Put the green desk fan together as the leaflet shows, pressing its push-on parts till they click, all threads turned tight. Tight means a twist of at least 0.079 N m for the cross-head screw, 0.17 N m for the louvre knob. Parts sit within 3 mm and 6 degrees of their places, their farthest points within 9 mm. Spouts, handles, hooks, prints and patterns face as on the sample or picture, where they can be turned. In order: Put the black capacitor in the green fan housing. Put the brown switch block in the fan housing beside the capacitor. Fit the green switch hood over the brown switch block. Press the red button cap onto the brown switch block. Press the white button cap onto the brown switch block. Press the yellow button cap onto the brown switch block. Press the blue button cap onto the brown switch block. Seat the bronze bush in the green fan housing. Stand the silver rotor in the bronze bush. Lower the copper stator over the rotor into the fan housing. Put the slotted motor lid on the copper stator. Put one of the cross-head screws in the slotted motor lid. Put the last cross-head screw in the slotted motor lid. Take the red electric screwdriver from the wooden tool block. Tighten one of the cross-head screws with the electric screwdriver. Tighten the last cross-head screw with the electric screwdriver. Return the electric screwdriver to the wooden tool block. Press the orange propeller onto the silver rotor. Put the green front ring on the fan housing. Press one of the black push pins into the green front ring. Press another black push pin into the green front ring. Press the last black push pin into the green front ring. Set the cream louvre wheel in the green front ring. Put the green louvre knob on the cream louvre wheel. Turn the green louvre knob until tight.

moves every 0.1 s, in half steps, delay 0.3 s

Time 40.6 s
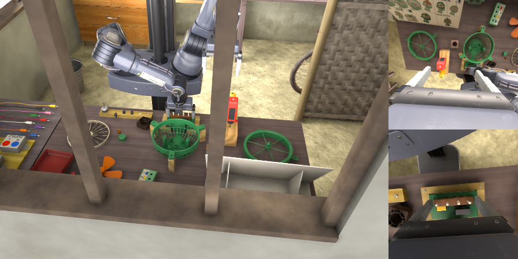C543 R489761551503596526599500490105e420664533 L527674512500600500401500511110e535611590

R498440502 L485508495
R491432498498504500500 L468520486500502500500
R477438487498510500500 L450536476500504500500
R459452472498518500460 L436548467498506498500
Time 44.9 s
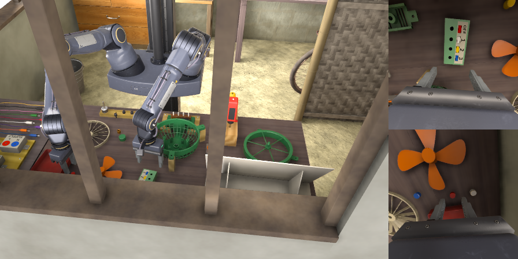C543 R380759469500600500469500405040e370666540 L460757473500600500404500527080e497653526

L500500502
L500510502
L500522502
L502536502
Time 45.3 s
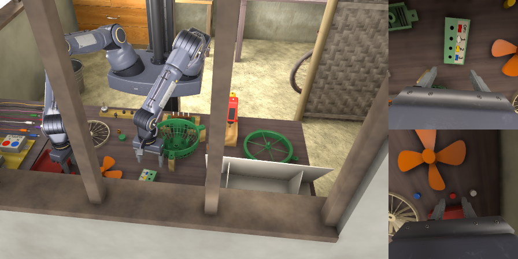C543 R380759469500600500469500405040e370667540 L460757473500600500404500527080e497653526

L502542500
L500538500
L500528502498498500500
hold
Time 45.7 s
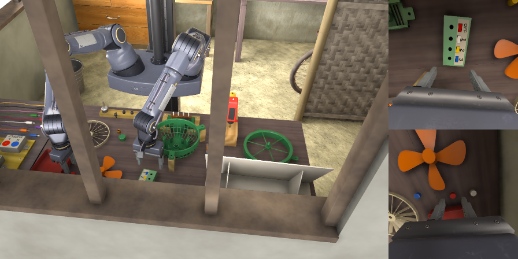C543 R380759469500600500469500405040e370667540 L460762473500600500404500527080e496655525

L502502502
hold
L502500502500500500471
hold
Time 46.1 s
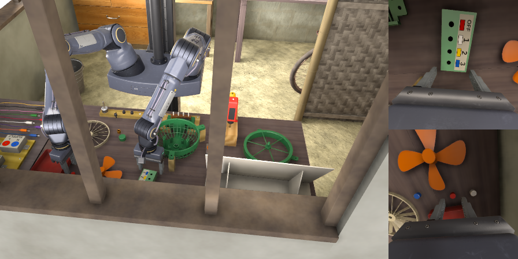C543 R380759469500600500469500405040e370666540 L460768473500600500404500526080e495659523

L500498502
hold
hold
hold
hold
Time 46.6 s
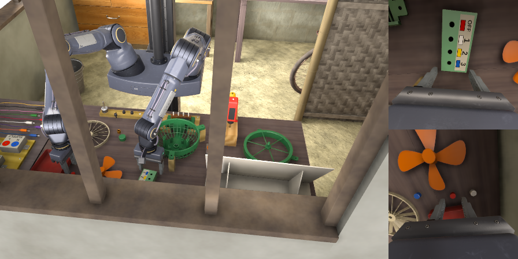C543 R380759469500600500469500405040e370666540 L460768473500600500404500526070e495659523

hold
L500498502500500500492
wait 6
L502490502
L502480502
L501462504
L501444506
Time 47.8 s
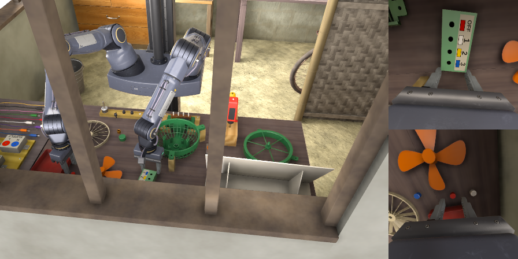C543 R380759469500600500469500405040e370666540 L459768473500600500404500526057e495659523

L502424512500494500500
L507410521500486500500e520442528
L509408535500478500500
L512422548500470500500
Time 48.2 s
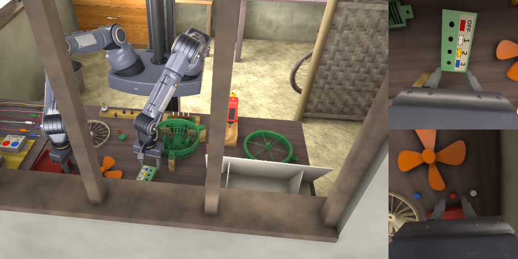C543 R380759469500600500469500405040e370666540 L460761474500600500403500526057e496654525

L514440554500466500500
L516456556502464500500
L514470556502464500500
L514480556500464500500
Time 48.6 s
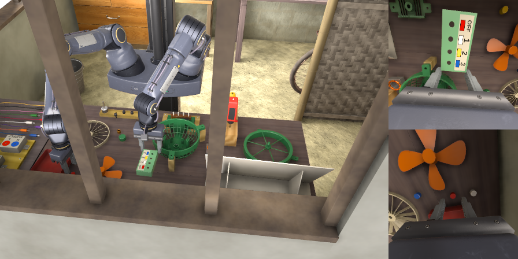C543 R380759469500600500469500405040e370667540 L461742480500600499401500511057e500640534

L514484556500464500500
L514486556500466500500
L516486556500466500500
L516486556500464500500
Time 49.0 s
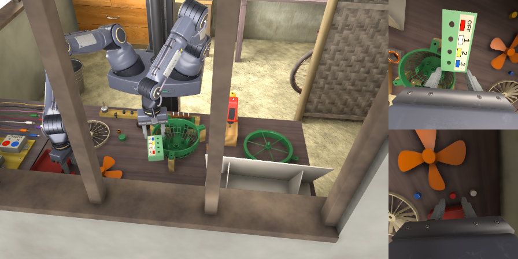C543 R380759469500600500469500405040e370667539 L465735494500600499402500480057e502627545

L514486554500464500500
L514486554500466500500
L514486556500464500500
L514486556500464500500
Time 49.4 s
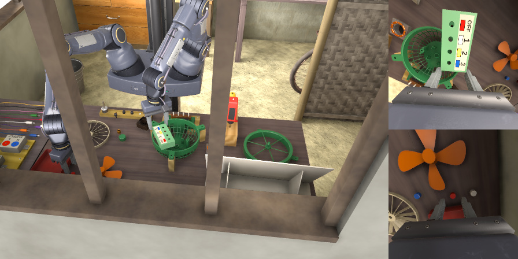C543 R380759469500600500469500405040e370667539 L467732504500600499409500458057e503622551

L514486556500464500500
L516486554500466500500
L516484556500466500500
L514484556500464502500
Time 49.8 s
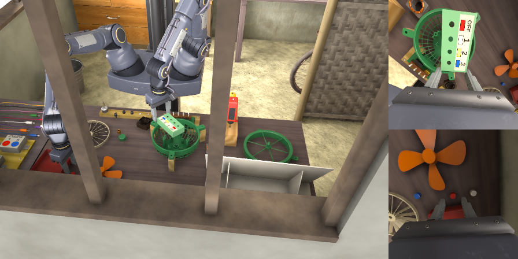C543 R380759469500600500469500405040e370667539 L470730516501600499424500435057e505616560

L514486556500464502500
L514490556502464500500
L514496556502464500500
L516504556500464500500
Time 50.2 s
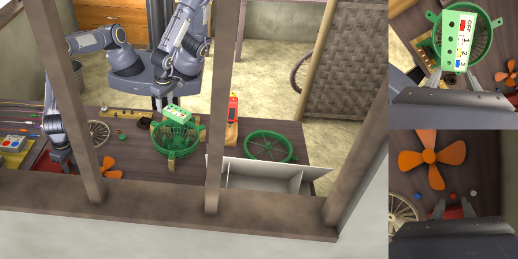C543 R380759469500600500469500405040e370667539 L473726529500600499447499415057e509611572

L516520554500466500500
L513538552500468500500
L511566543500474498500
L509586531500480500500
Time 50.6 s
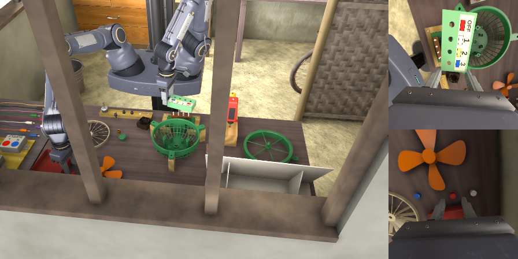C543 R380759469500600500469500405040e370667539 L476727541500600500471499404057e511609579

L506590517
L502580508500496500500
L501560504
L500536502
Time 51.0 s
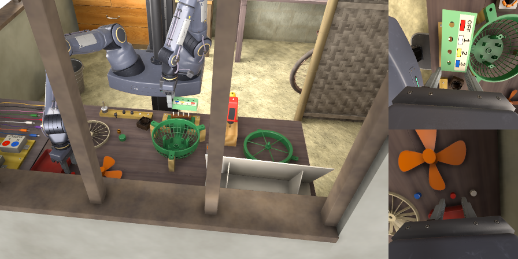C543 R380759469500600500469500405040e370667539 L478740548501600500488500401057e502610573

L502516502
hold
hold
L500498502
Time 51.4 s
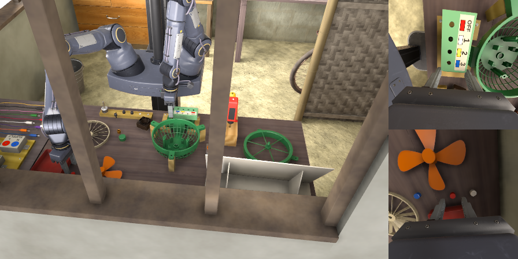C543 R380759469500600500469500405040e370667539 L479754549501600500489500401057e488618560

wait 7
L500502502
L500504502
L500508502
L500510502
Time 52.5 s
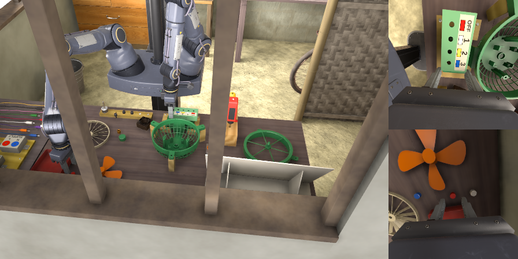C543 R380759469500600500469500405040e370667539 L479754549501600500489500401057e488618560

L500510500
L500510502
L500500502
hold
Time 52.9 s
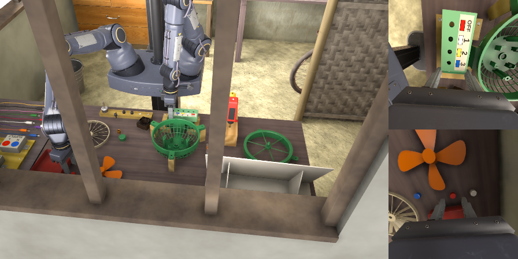C543 R380759469500600500469500405040e370667539 L478756549501600500489500401057e487620559

hold
hold
hold
hold
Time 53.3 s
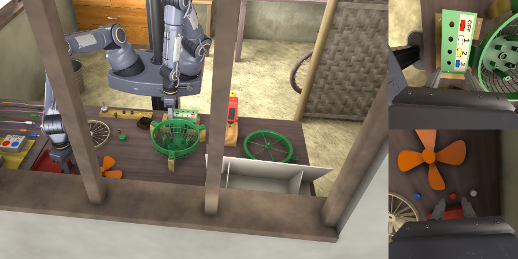C543 R380759469500600500469500405040e370667539 L478756549501600500489500401057e486620559

hold
L500500502
hold
L500502500
hold
L502502500
L504502499
L504502501
hold
L503502503
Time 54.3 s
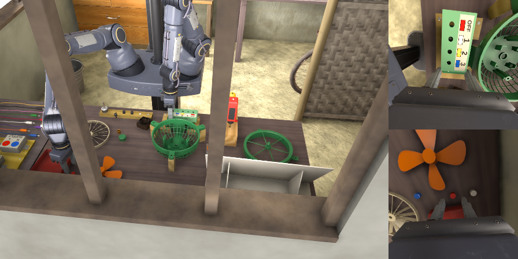C543 R380759469500600500469500405040e370667539 L478756549501600500489500401057e486620559

L501502506
hold
L500502502
L498502500
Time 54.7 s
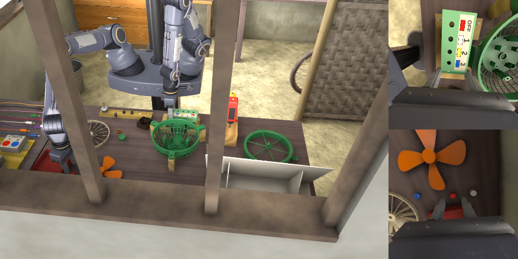C543 R380759469500600500469500405040e370667539 L478756549501600500489500401057e486620559

hold
L500506500
L502510502
L502514502
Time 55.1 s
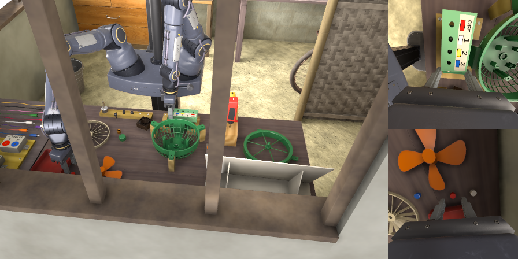C543 R380759469500600500469500405040e370667539 L478756549501600500489500401057e486620559

L502500502
hold
L502500502
hold
hold
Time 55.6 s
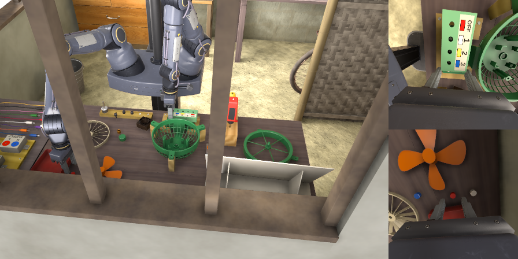C543 R380760469500600500469500405040e370667539 L478756549501600500489500401057e486620559

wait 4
L502498502
L502496500
hold
L502502502
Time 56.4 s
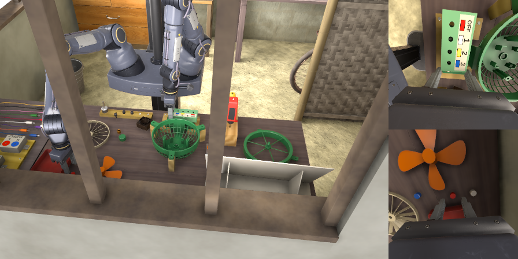C543 R380759469500600500469500405040e370667539 L478756549501600500489500401057e486620559

L502508502
L502510502
L500500502
hold
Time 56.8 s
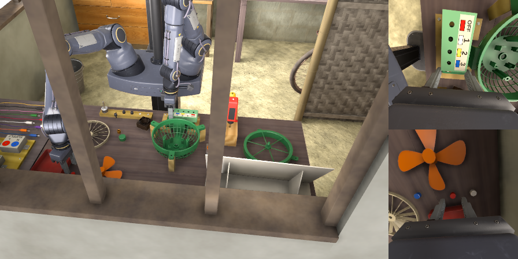C543 R380759469500600500469500405040e370667539 L478756549501600500489500401057e486620559

L502500502
hold
hold
hold
L500500502
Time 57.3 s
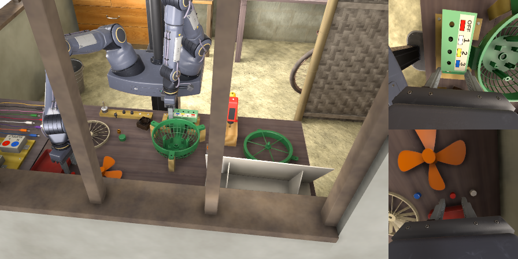C543 R380759469500600500469500405040e370667539 L478756549501600500489500401057e486620559

hold
L498502500
hold
L500502498
L504502499
hold
L505502503
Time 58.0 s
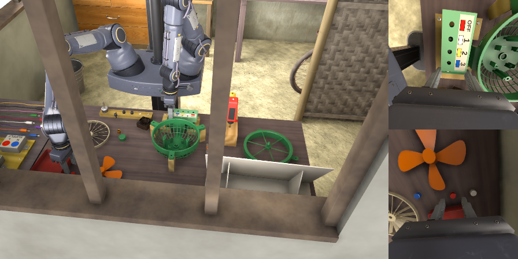C543 R380759469500600500469500405040e370667539 L478756549501600500489500401057e486620559

hold
L503502505
L501502506
hold
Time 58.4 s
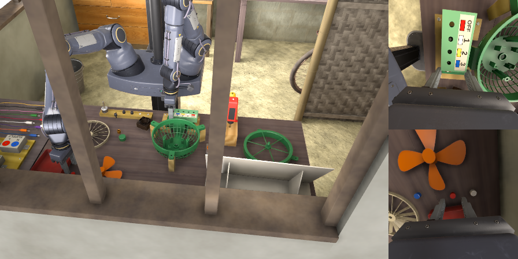C543 R380759469500600500469500405040e370667539 L479756548501600500489500401057e487620558

L499502504
L498502502
L498504500
L500506500
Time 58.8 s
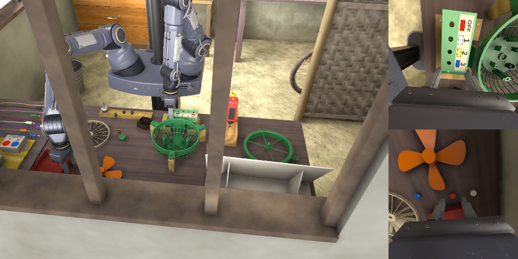C543 R380759469500600500469500405040e370667539 L479756549501600500489500401057e486620559

L502510500
L502514500498502502500
L502500500500500500500
L502498500500500500500
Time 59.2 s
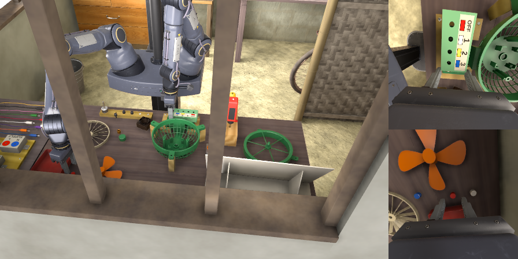C543 R380759469500600500469500405040e370667539 L478756549501600500489500401057e486620559

hold
L501500504
hold
hold
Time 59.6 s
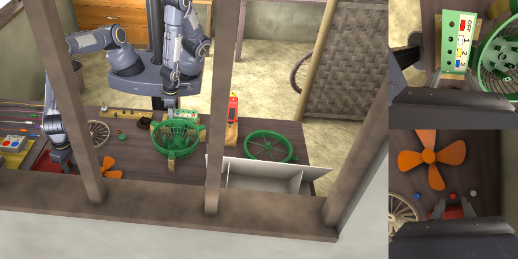C543 R380760469500600500469500405040e370667539 L479756549501600500489500401057e486620559

L500500502498500502500
hold
hold
hold
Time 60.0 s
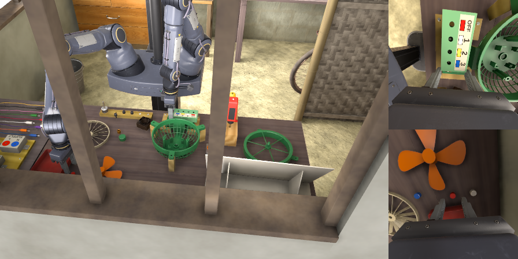C543 R380759469500600500469500405040e370667539 L478756549501600500489500401057e486620559

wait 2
L502498500
L500496500
L500498500
L500504502
L500508502
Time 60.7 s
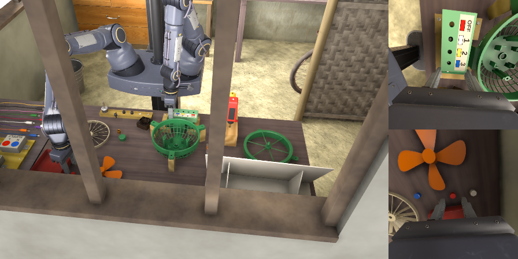C543 R380759469500600500469500405040e370667539 L479756549500600500489500401057e487620559

L500500502
hold
hold
hold
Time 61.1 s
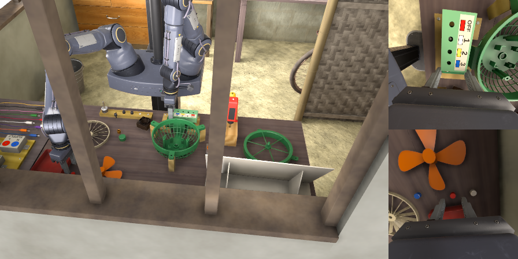C543 R380759469500600500469500405040e370667539 L478756548500600500489500401057e486620558

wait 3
L500500502
L498502502
L498502500
L500502498500500500500
L502502498
L504502499
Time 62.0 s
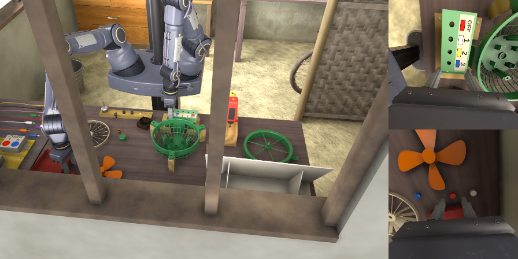C543 R380759469500600500469500405040e370667539 L478756549500600500489500401057e486620559

L506502501
L507502503
L505502505
L501502506
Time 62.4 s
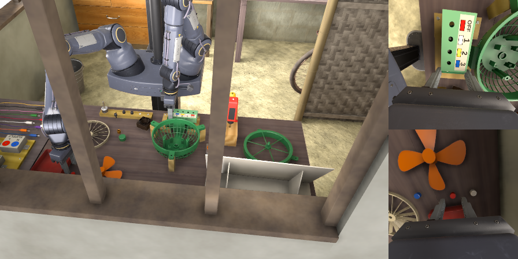C543 R380759469500600500469500405040e370667539 L478756548500600500489500401057e486620558

L499502506
L497502505
L497502503
L498502498
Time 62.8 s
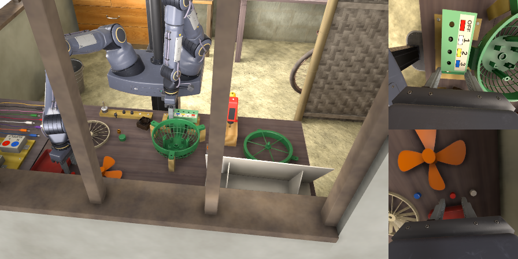C543 R380759469500600500469500405040e370667539 L479756549500600500489500401057e486620559

L500504498
L502506500
L504510499
L504514499
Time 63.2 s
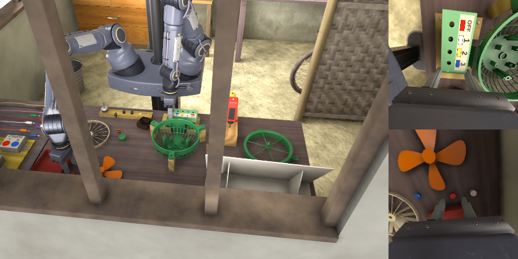C543 R380759469500600500469500405040e370667539 L478756549501600500489500401057e486620559

L502500502
hold
L502500502
hold
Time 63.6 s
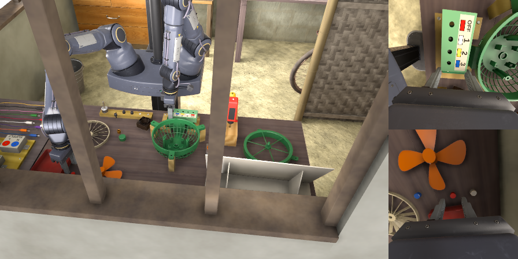C543 R380759469500600500469500405040e370667539 L478756549500600500489500401057e486620558

hold
hold
hold
hold
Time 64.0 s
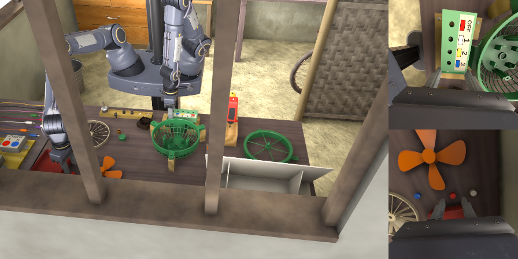C543 R380759469500600500469500405040e370667539 L478756549500600500489500401057e486620559

hold
L502492502
L502482500
L502476500
L502474502
L498476502
L492480502
L480488504
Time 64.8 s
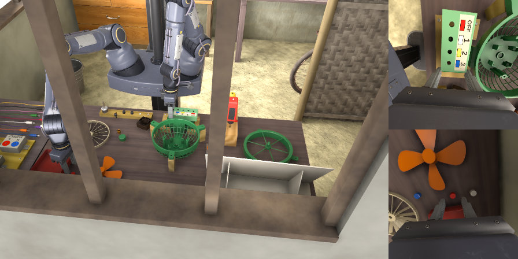C543 R380759469500600500469500405040e370667539 L478752548500600500489500401057e490617563

L473498506
L477508505
L489518504
L497520503
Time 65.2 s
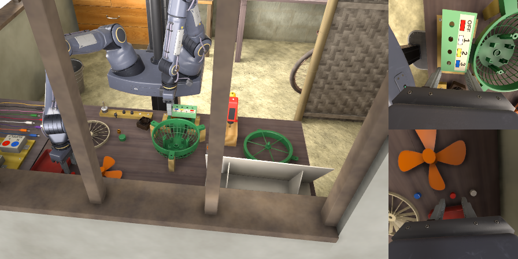C543 R380759469500600500469500405040e370667539 L476749549500600500489500401057e491615566

L500516502
L500510502
hold
hold
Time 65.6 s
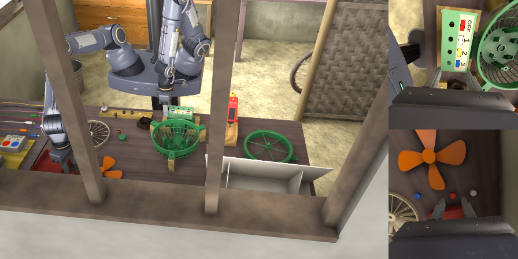C543 R380759469500600500469500405040e370667539 L473752549500600500489500401057e486617564

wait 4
L500500502
L500504502
L500506502
L500508502
